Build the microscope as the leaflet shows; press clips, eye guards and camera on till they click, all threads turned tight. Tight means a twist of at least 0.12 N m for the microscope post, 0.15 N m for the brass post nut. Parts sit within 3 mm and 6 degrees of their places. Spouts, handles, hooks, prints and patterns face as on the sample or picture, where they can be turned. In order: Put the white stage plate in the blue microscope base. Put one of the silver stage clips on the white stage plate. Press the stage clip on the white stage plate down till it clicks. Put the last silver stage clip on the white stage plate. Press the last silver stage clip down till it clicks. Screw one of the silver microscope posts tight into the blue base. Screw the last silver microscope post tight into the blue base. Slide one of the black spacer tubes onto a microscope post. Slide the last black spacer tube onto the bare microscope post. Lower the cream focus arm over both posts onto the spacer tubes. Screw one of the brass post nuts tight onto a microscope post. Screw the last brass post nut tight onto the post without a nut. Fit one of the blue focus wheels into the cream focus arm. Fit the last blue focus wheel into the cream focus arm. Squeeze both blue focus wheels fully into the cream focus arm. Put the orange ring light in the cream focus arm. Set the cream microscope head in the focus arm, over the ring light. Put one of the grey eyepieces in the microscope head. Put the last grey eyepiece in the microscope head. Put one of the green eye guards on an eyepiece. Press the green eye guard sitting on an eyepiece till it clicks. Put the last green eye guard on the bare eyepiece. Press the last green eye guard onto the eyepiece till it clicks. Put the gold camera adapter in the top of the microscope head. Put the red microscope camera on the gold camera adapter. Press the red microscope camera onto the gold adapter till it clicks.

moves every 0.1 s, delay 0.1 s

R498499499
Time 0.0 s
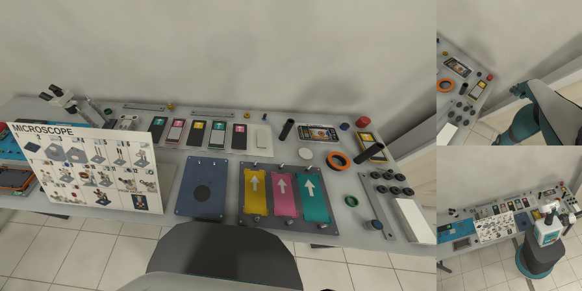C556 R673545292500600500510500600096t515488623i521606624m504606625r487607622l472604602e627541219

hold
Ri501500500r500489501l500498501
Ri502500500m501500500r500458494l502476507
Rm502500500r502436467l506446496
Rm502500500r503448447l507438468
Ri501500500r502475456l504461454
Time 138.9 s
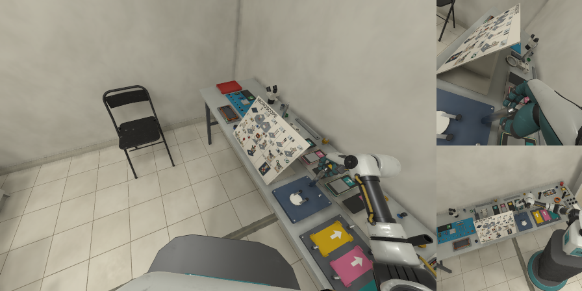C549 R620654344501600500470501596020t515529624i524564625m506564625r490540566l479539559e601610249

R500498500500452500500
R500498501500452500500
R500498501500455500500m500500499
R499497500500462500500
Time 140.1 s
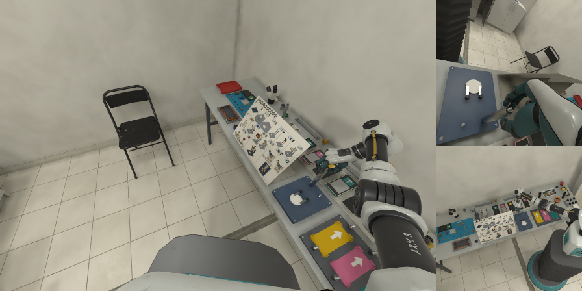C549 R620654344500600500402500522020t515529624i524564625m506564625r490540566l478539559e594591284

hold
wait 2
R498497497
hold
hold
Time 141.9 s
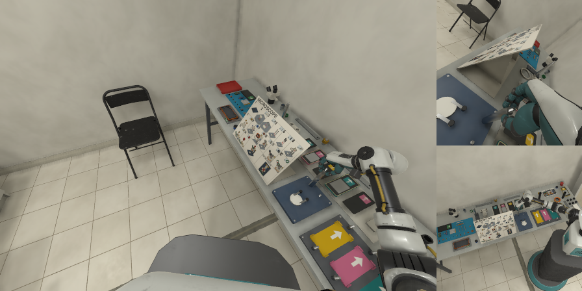C549 R620654344500600499469500595012t515535623i523561625m506562625r490540563l479539557e600611246

R498498499500551499500r500500497
R499498499500554499500r500500497l500500498
R499498499500557499500
R499498499500559499500
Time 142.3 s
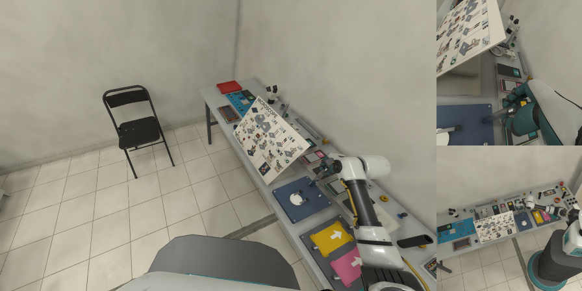C549 R619654344499600500536500593012t515535624i524561625m506562625r490539559l479539553e587621246

R499498499500559499500m500491496r500501498l500501499
R499498499499560499500
R499498499499560499500
R499498499499560499500t500511496r499501499l500501499
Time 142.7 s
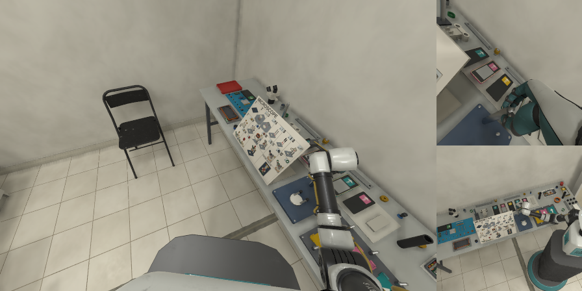C549 R619654344499600501591500542012t516534624i524561625m506562625r491540557l479540552e571624260

R499498499499560499500
R499498498499560500500
R499498498499560500500t500512496r500502499l500501499
R499498498499554500500
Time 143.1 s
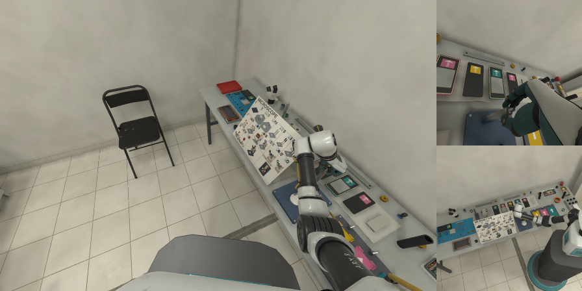C549 R620654344500600501594501466012t516534624i523560625m506561625r490541557l478541551e566614280

R498498498499548500500
R498498498499532500500
R498498498499516500500
hold
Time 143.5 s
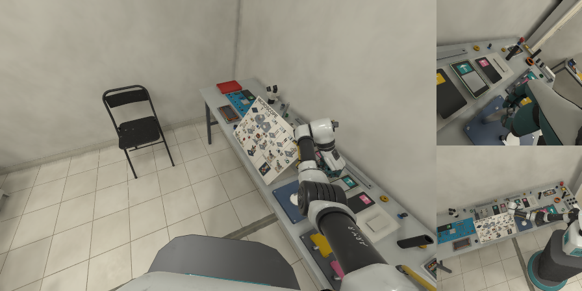C549 R620654344501600500562500421012t515534624i523560625m506561625r490543556l478542551e567601292

hold
R499498498500500500500
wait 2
Rt499513496i499494498m500494497
hold
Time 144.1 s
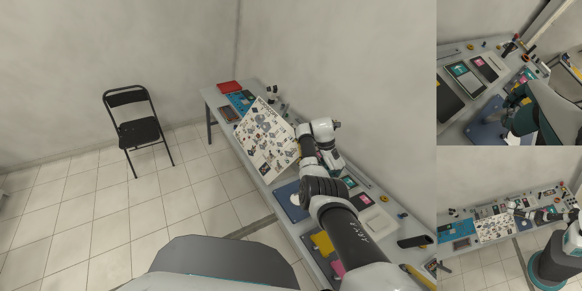C549 R620654344501600500560500420012t515533624i523560625m506561625r490543556l478542551e567600292

R498498498500497500500t499507498i500497499m500497499
R497498498500493501500t501500500i499500500m500499500
R497498498500481501500t500498500i500502500m500502500
R497498498500466500500t500498500i500502500m500502500
R497498498500453500500
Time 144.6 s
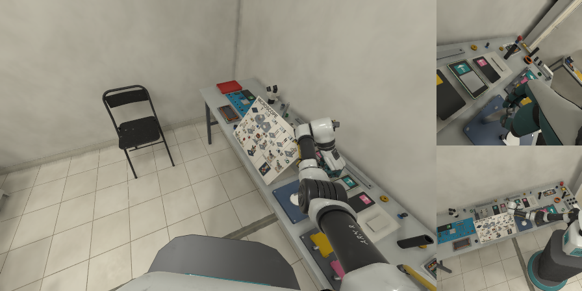C549 R620654344500600500567500426015t516532624i523561625m506562625r490543556l478542551e567603290

R498498498500445500500
R499498498500442500500
R499499498500441499500
R499498498500441499500
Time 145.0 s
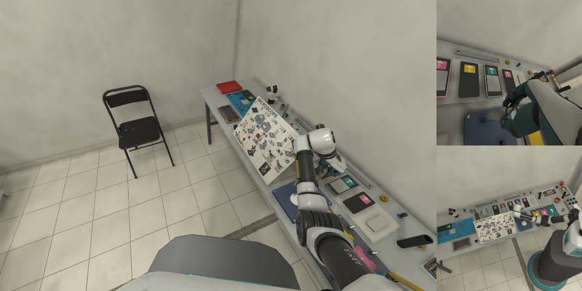C549 R620654344499600500600501493017t516531624i524563626m506563625r490543556l478542551e568621268

R499498499500441500500i499498499
R499498499500442500500
R499498499501442500500
R499498498501441500500
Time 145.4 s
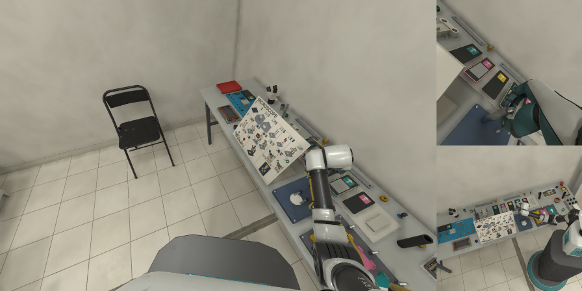C549 R620654344500600499576500565017t516531624i523563625m506563625r490543556l478542551e580624251

R499498498500442501500
R500498499500444501500i499497500
R500498499500447501500
R500498499500449501500i500496499m500499499
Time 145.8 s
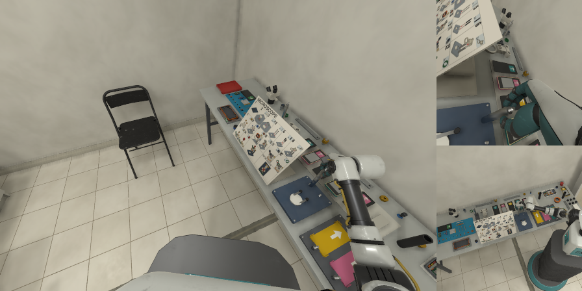C549 R619654344501600500511500599018t516531624i523563626m506564625r490543556l478542551e596615244

R500498499500451501500
R501498499500452501500
R501498499500452501500m500499500
R501498499500452501500m500499500
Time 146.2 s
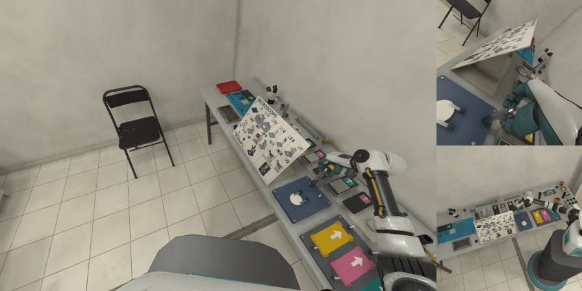C549 R620654344501600500448500586017t516531624i523562625m506564624r490543556l478542551e601607254

R500498500500453500500
R499497500500459500500
R499497499500465500500m500499500
R499497498500471500500
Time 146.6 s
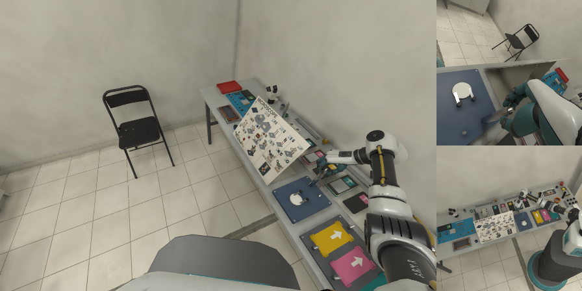C549 R620654344500600500410500544017t516531624i524562625m506563625r490543556l478542551e597598274

R499497498500480499500m500501500
Rm500501500
hold
Ri499498500
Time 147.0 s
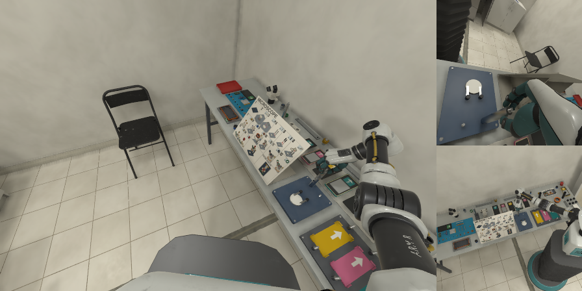C549 R620654344500600500402500522017t516531624i524562625m506564625r490543556l478542551e595592282

R499498498500500500500
Rm500499500
hold
R498498498
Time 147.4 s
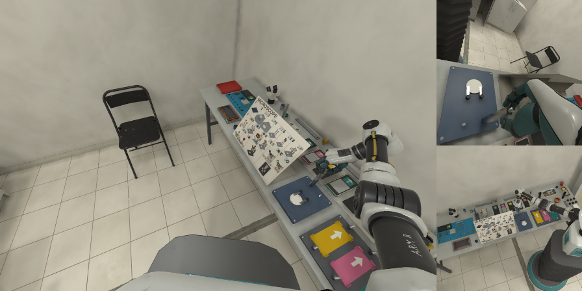C549 R620654344500600500402500522017t516531624i523563626m506564625r490543556l478542551e594591283

Ri500498499
Ri500498499
hold
R499498498500502500500t499503501i501500500m500501501r500498510l501497509
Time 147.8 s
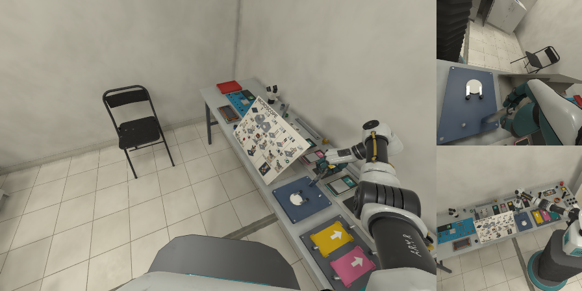C549 R620654344500600500402500522017t516531624i523562625m506563625r490543556l478542551e594592283

R499497499499505500500
R499498499499512499500t499504500i500501500
R499498499500522499500t500506500
R498498497501530499500t500506500
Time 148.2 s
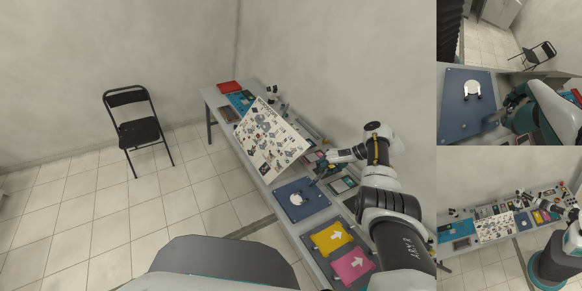C549 R621654344501600499405501532016t515533625i524564625m506564626r490541565l479539559e595593280

R498497497501535500500t501505498i500497499m500497498
R497498498500540500500t502510496i499492498m500493497r500500498l500501498
R497498499500546501500t503514494i499490497m500490496r500500497l501500497
R497497499501549500500
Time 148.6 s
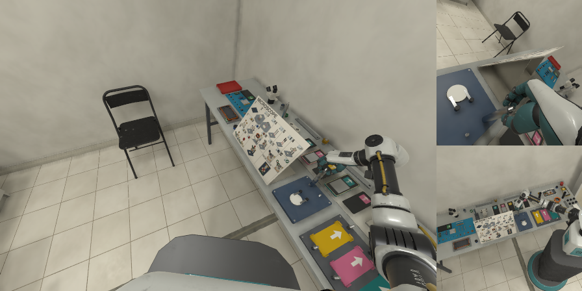C549 R620654344501600499431502572013t514536624i524563625m506564625r490541565l479539559e600605262

R497497499501550500500i498493498m500492497r500500497l501501497
R497497500501549500500m500493497r500500497l501500497
R498497500501550500500m500492497
R498497500501551499500r500500497l500500498
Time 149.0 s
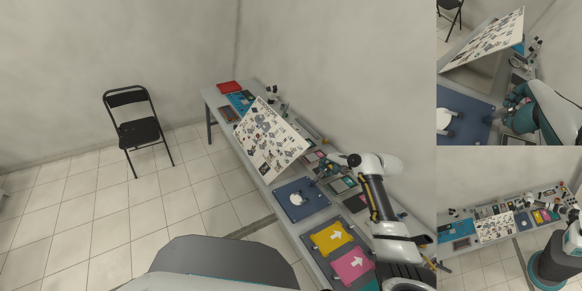C549 R619654344500600499497501600012t515536624i523563625m506563625r490541561l480539554e597614244

R498498500500554499500l500500498
R498498501500557499500i499492498r500501497
R499498501500559499500l500501498
R499497501500560499500
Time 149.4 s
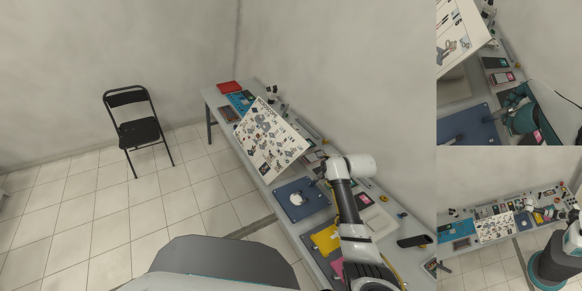C549 R619654344500600500556500583012t515536624i524562625m506563625r490541558l479539553e587621246

R499498500499560499500
R499498500499560500500t502515495m499493497r499501499l500501499
R500498500499559500500
R500498500499559499500
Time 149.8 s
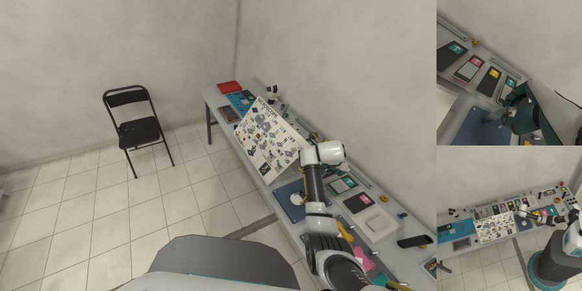C549 R620654344499600500598501519012t516535624i524562625m506562625r490542557l479541551e571623262

R500498500499559499500
R500498499500558499500m500495498r500501499l500501500
R500498499500553499500
R500498499500545500500
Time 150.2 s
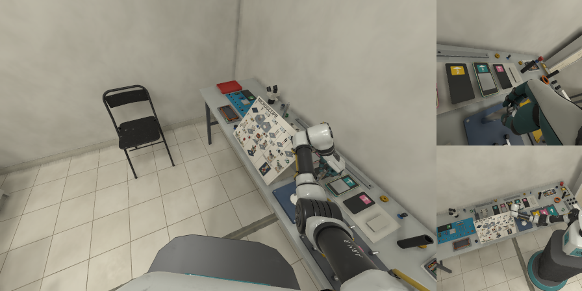C549 R620654344500600500584500445012t515535624i524562625m505562625r490543556l478542551e566612281

R500498498500529500500
hold
R499498497500503500500
hold
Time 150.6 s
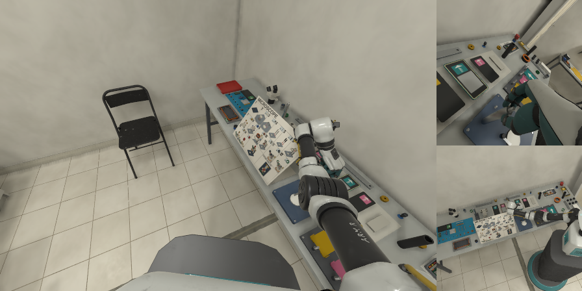C550 R620654344501600500561499420012t515535624i524561625m505562625r490543556l478542551e567600292

hold
R499498498500500500500
hold
hold
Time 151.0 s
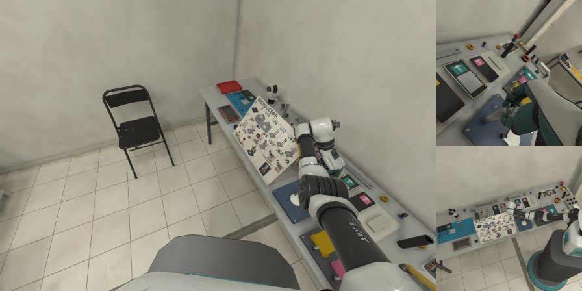C550 R620654344501600499560499420012t515535624i524562625m505562625r490543556l478542551e567600293

hold
R499498498500495501500t501510497i499496499m500497499
R499498497500488501500t500502500i500499500m500499500
R500498497501474501500t500498500i500502500m500502500
R499498497501461500500t500497500i500503500m500504500
